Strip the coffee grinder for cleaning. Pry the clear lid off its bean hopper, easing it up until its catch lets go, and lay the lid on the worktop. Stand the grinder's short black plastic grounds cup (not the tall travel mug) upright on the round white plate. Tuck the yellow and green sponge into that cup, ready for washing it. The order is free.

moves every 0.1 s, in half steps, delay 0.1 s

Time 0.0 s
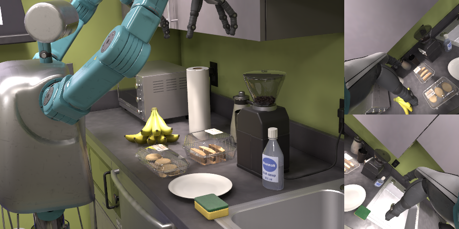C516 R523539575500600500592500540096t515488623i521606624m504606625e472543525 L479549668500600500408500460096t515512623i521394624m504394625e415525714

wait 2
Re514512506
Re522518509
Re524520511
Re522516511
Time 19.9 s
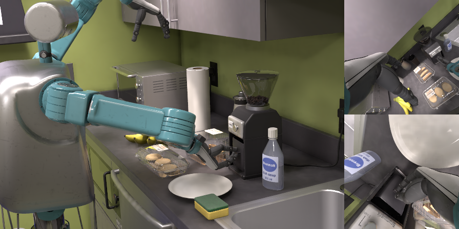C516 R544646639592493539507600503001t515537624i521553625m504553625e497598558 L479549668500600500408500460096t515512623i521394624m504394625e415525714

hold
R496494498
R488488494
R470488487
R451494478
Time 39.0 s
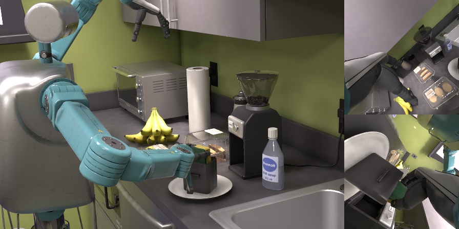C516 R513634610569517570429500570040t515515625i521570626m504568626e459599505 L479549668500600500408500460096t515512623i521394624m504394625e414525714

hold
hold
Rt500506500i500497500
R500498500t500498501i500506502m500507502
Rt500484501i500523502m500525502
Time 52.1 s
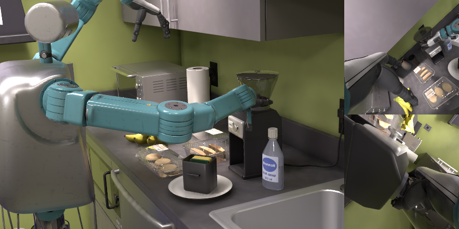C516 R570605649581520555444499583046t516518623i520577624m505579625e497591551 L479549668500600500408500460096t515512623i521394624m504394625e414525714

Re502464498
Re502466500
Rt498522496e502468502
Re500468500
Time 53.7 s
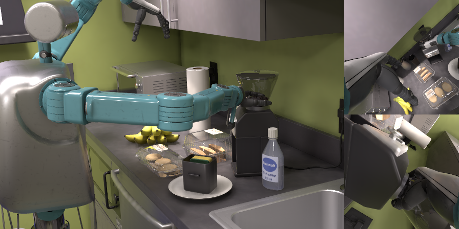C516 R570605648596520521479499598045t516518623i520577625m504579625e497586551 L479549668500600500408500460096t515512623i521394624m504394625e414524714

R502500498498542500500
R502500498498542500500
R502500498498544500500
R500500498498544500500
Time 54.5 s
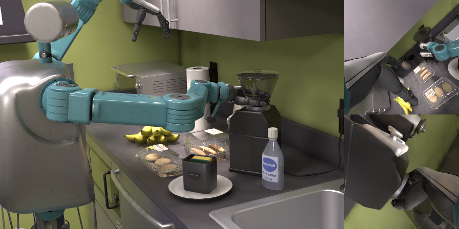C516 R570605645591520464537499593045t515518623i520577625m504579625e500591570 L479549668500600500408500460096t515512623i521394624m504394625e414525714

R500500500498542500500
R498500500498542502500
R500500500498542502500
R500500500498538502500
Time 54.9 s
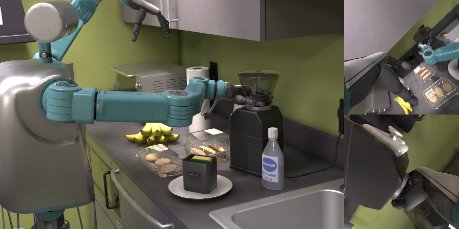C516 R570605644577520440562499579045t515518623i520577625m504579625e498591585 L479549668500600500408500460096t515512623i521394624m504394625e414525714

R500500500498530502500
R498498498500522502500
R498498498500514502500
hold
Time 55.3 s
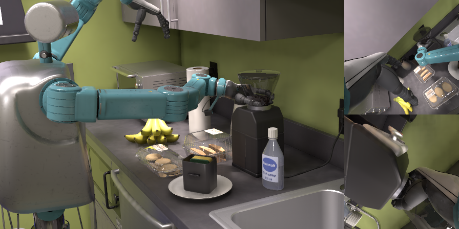C516 R569605643563520425577499564045t515518623i520577625m504579625e495591597 L479549668500600500408500460096t515512623i521394624m504394625e414525714

R500498500498504502500
hold
hold
Rt497516498i501488499m500492498
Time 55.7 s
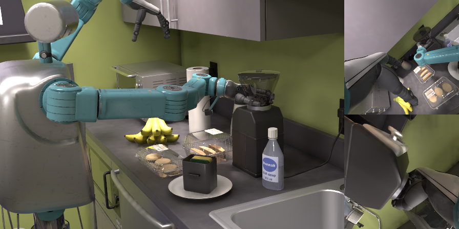C516 R569605643561520423578499562046t515517624i520577625m505579625e494591598 L479549668500600500408500460096t515512623i521394624m504394625e414525714

Rt499505500i501496500m500497500
R498498500t500499500i500501500m500501500
Rt500499500i500501500m500501500
Rt499499500i500501500m500502500
Rt499499500i500502500m500502500
Rt499495500i500505500m499505500
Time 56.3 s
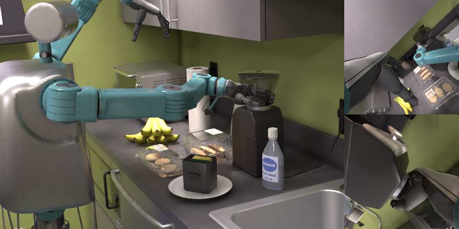C516 R569605643560520423579500561051t516514624i520580625m505582626e494591599 L479549668500600500408500460096t515512623i521394624m504394625e414525714

Rt499487500i501512500m499512499
Rt499480500i501519500m499519499
Rt499480500i501520500m500521499
R500502500i500511500m500512500
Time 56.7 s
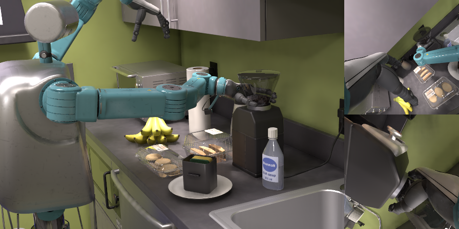C516 R569605643560520423579500561082t515499624i521596625m504596625e494590599 L479549668500600500408500460096t515512623i521394624m504394625e414525714

Ri500504500m500504500
Rm500499500
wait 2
R500500500
R498500502
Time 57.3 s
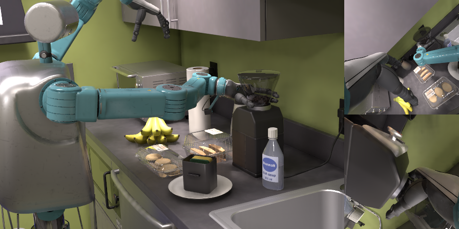C516 R569605643560520423579500561096t515490624i521603625m504604625e494591599 L479549668500600500408500460096t515512623i521394624m504394625e414525714

R490496512
R481492525
R469488541
R458486555
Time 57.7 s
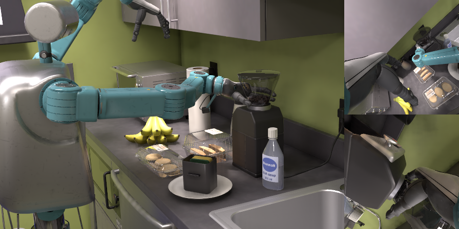C516 R566604647560520423579500561096t515490624i521603625m504604625e493590601 L479549668500600500408500460096t515512623i521394624m504394625e414525714

R442486558500498500500
R427486548500494500500e491488518
R413490523500486500500e511496480
R404492493502480502500e526508449
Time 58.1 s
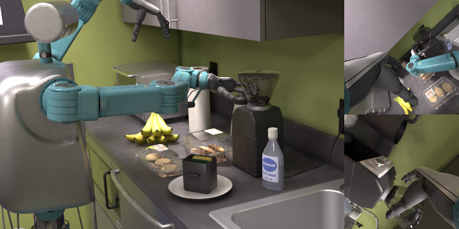C516 R553601658563520425577500564096t515490624i521603625m504604625e490589609 L479549668500600500408500460096t515512623i521394624m504394625e414525714

R411494455502478502500e537508415
R424494422500478502500
R449492400500478502500
R472490387500482502500
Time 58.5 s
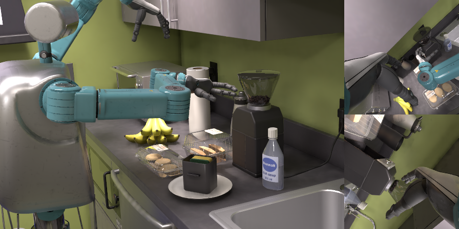C516 R536599648575522437564500577096t515490624i521603625m504604625e496590593 L479549668500600500408500460096t515512623i521394624m504394625e414525714

R492490382500484500500
R506492384500486500500
R516492385500488502500e485490354
R522490385500488502500e469484353
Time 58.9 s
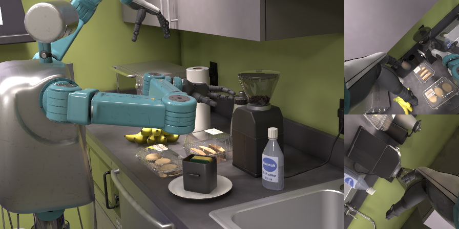C516 R535598624582522448554500584096t515490624i521603625m504604625e499590564 L479549668500600500408500460096t515512623i521394624m504394625e414525714

R526490387500488502500e453484351
R533492389500488502500e438484360
R539490393500488500500e424480368
R541488395500488500500
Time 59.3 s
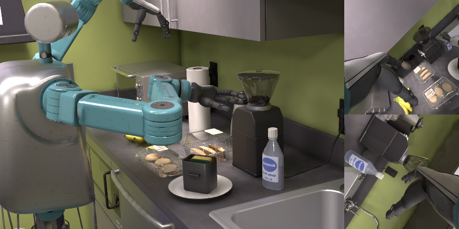C516 R541596601586523455546500589096t515490624i521603625m504604625e490587533 L479549668500600500408500460096t515512623i521394624m504394625e414525714

R539488403500488500500
R539490415500488500500
R532492437502492500500
R523494459502494502500
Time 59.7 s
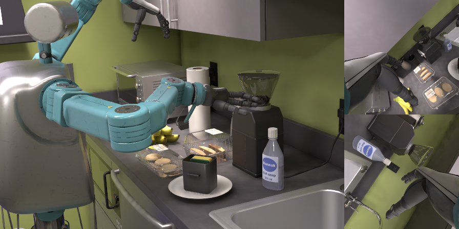C516 R550593582590523463538500592096t515490624i521603625m504604625e473583512 L479549668500600500408500460096t515512623i521394624m504394625e414525714

R511498480
hold
hold
hold
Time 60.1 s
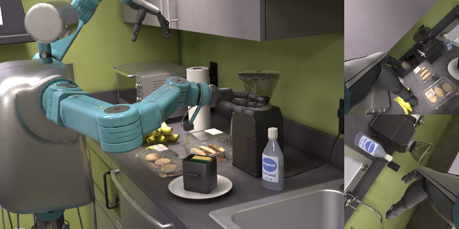C516 R552593578590524465536500593096t515490624i521603625m504604625e468582508 L479549668500600500408500460096t515512623i521394624m504394625e414525714

hold
hold
R500502502
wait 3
L510504496504504498500t500498500i500501500m500501500
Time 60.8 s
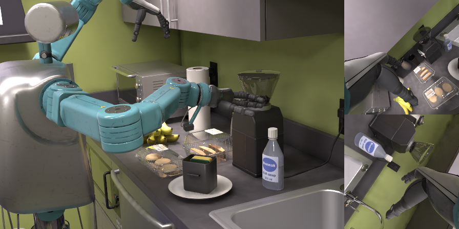C516 R552593578590524465536500593096t515490624i521603625m504604625e468582508 L479549668500600500408500460096t515512623i521394624m504394625e414525714

L524510491510510496500t500492502i500505501m500503500
L542518485520518493500t500496501i500503501
L555524478526526489500t500501500i500499500m500501500
L567530472532530487500i500498500
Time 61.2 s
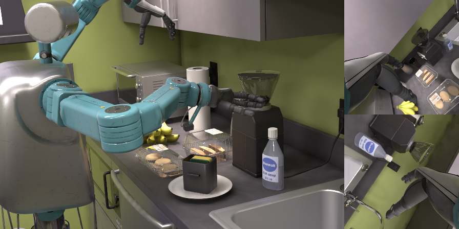C516 R552593578590524465536500593096t515490624i521603625m504604625e468582508 L486552666504599510405507469095t515507624i521398625m504396625e417525711

L575534470536534485500
L581534469535536483500
L581536471535536483500
L579536472537536483500
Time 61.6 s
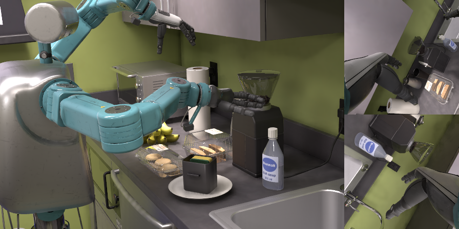C516 R552593578590524465536500593096t515490624i521603625m504604625e468582508 L502558661519593531402521497096t515510624i521396625m504396625e425528705

L579536472538536485500
L579536472536538485500
L579538472535538483500
L579538474537538483500e542548485
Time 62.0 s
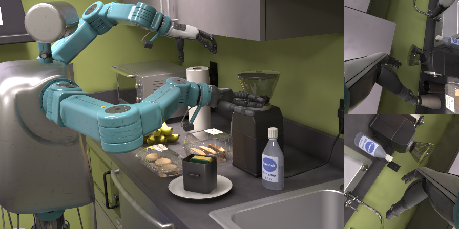C516 R552593578590524465536500593096t515490624i521603625m504604625e468582508 L520566655539579547408528529096t515510624i521396625m504396625e432534698

L579538474537536483500e550570492
L579538474535536483500e550582496
L579538476535536483500e540570489
L573534478534534485500e529556483
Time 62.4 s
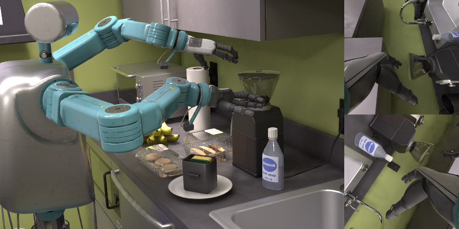C516 R552593578590524465536500593096t515490624i521603625m504604625e468582508 L537573650560560553423526559096t515510624i521396625m504396625e442547695

R500500500 L563530480530530487500e523550483
L546524487522522489500e518542489
L532516493514516492500
L516506498508508496500
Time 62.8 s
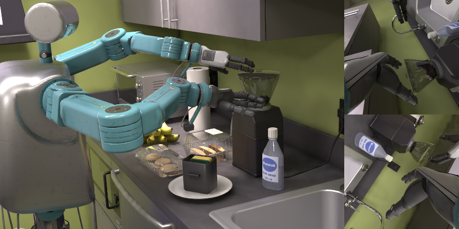C516 R552593578590524465536500593096t515490624i521603625m504604625e468582508 L549578646574544550438518576096t515510624i521396625m504396625e447557692

hold
hold
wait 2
Lm500501500
Li498499500m500515499
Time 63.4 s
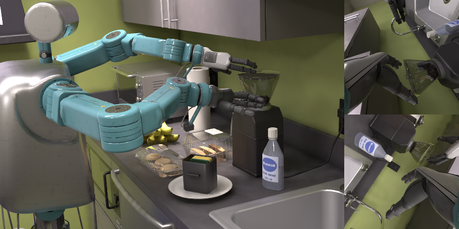C516 R552593578590524465536500593096t515490624i521603625m504604625e468582508 L551578646576542550440517578096t515510624i521396625m504396625e448558691

Lt500501499i496499499m500540487
Lt500502499i495499499m501555464
Li496498499m502544453
Lm502522462
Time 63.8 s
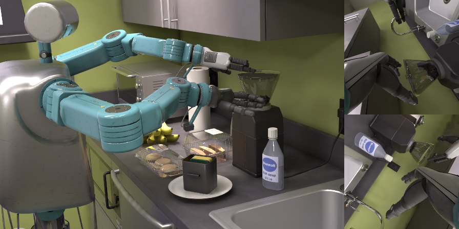C516 R552593578590524465536500593096t515490624i521603625m504604625e468582508 L551578646576542550440517578075t515511623i517398625m505444603e448558691

hold
hold
Lm500500498
Lm500500499
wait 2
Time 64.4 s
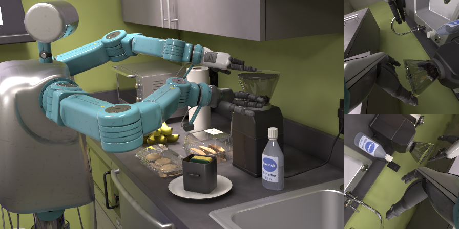C516 R552593578590524465536500593096t515490624i521603625m504604625e468582508 L551578646576542550440517578072t515512623i515395624m506456574e448558691

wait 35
L510502508t500496501i500503501
L520504513
L529506519498500500500
L529506521t500499501
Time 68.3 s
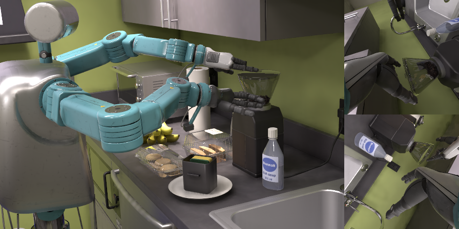C516 R552593578590524465536500593096t515490624i521603625m504604625e468582508 L553579647576542550440517578068t515509623i516397625m506456574e448559691

L529504519
L525504517
L520508515
L516508513
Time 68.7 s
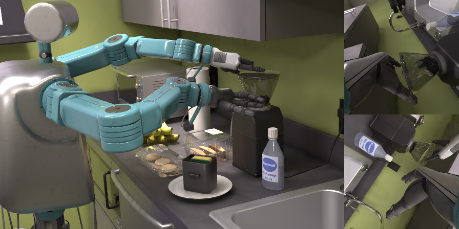C516 R552593578590524465536500593096t515490624i521603625m504604625e468582508 L559580652576543549440518578067t515509624i516397625m506456574e449562688

L510504508
hold
hold
Li500501500
hold
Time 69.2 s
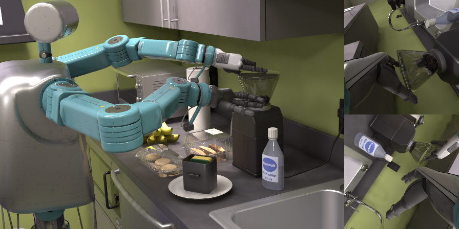C516 R552593578590524465536500593096t515490624i521603625m504604625e468582508 L561581653576543549440518578067t515509624i515397625m506456574e449563687

Lt500494500i500507500
Lt500488500i500512500
Lt500488500i500514500
Lt500489500i500513501
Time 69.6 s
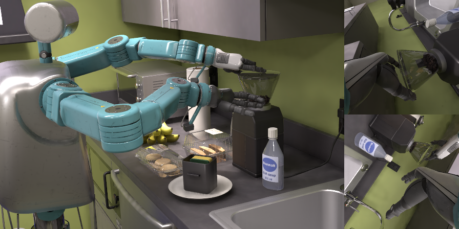C516 R552593578590524465536500593096t515490624i521603625m504604625e468582508 L561581653576542549440518578055t515501625i515406625m506456574e449563687

Lt500501500i500508501
Lt500496501i501506501
Lt500490501i501510501m500500498
Lt500484500i501514500m500500497
Lm500500497
Lm500500497
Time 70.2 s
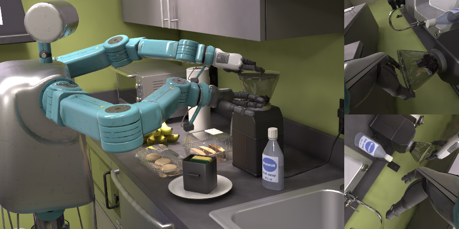C516 R552593578590524465536500593096t515490624i521603625m504604625e468582508 L561581653576542549440518578050t515498625i514410625m506456573e449563687

Lm500500497
Li502514500m500500497
hold
Lm500500497
L500500498502500502500
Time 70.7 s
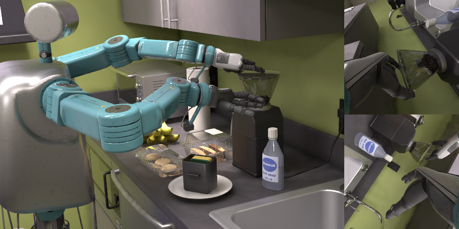C516 R552593578590524465536500593096t515490624i521603625m504604625e468582508 L561581653576542549440518578050t515498624i514410625m506456568e449563688

hold
L500498498504500504500m500500497
L500496498504500504500
L500496498506500504500
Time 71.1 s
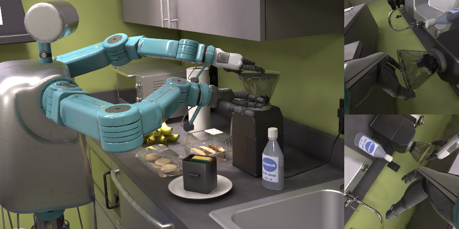C516 R552593579590524465536500593096t515490624i521603625m504604625e468582508 L561581653576543549440517578050t516498624i514410625m506456566e449560686

L500496498506500504500t497486500m500499498e491470472
L498496496506500504500e491468468
L498494496504500504500e491470466
L498498496504500506500e487472458
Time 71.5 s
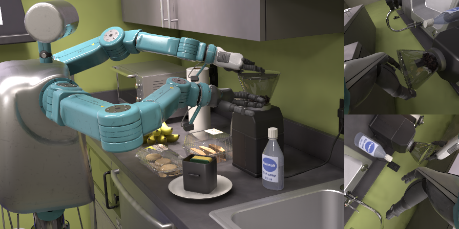C516 R552593579590524465536500593096t515490624i521603625m504604625e468582508 L561580653575543550440513579051t518499624i514411625m506455563e447555681

L498494500t494486500e489474456
L498492500504498502500e489482470
Le494490484
hold
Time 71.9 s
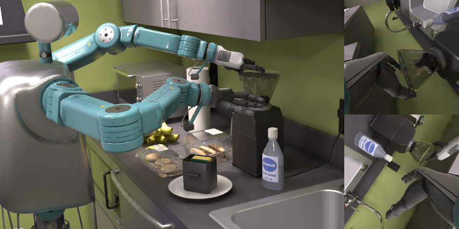C516 R552593578590524465536500593096t515490624i521603625m504604625e468582508 L561579653574543551440511579051t515499624i515411625m506455563e445550674

hold
Lt500486500
hold
hold
L500502502500500500500t500488501i501511501
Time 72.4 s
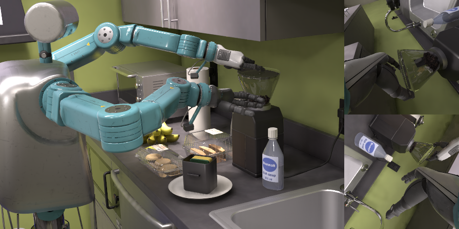C516 R552593578590524465536500593096t515490624i521603625m504604625e468582508 L561579653574543552439510579050t514498624i515411625m506455563e445550673

L500500502498500498500t500489501i501510501e500500510
L498498500496500498500t500490501e500498512
L498498500496500498500i501510500e500498512
L500496500496500496500t501491500i501509500
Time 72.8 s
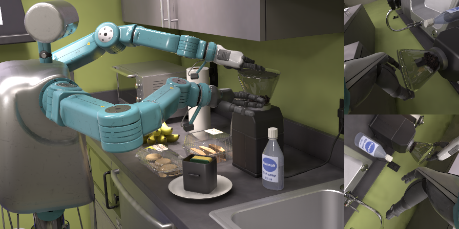C516 R552593578590524465536500593096t515490624i521603625m504604625e468582508 L561579653574543551439512578051t514498624i515410625m506455563e445550674

L500494502496500496500
L498494502496500496500m500500501e500498512
L498494500496500496500t501492501e501500516
L500490500496500496500e498500514
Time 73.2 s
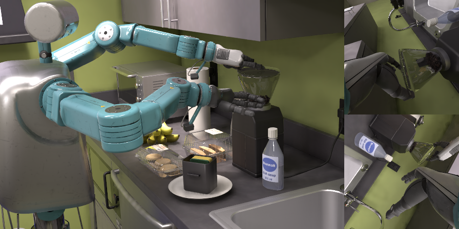C516 R552593578590524465536500593096t515490624i521603625m504604625e468582508 L561578653576543550440516578051t514498624i516410625m506455563e445549676

L500484502496500496500e500498512
L500490500
hold
hold
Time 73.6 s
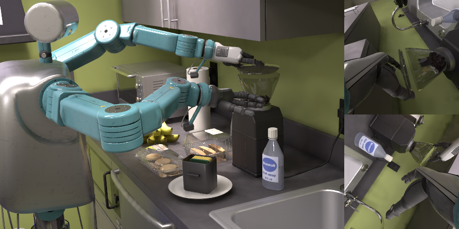C516 R552593578590524465536500593096t515490624i521603625m504604625e468582508 L561575653576542549440520578051t514499624i516410625m506455563e445549678

Lt502491500i500507500m500500501
hold
L492500500
L478500501e489482528
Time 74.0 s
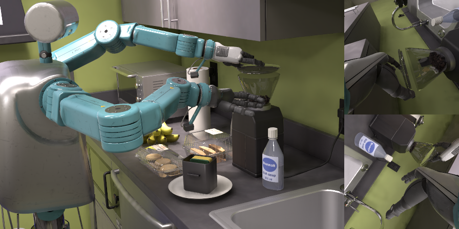C516 R552593578590524465536500593096t515490624i521603625m504604625e468582508 L561576653576542549440520578051t516498624i516410625m506455564e445549678

L454498505498500500500t500492501e488474556
L432496506e476468577
L425488524496494502500e473474587
L434482556492486506500e471480585
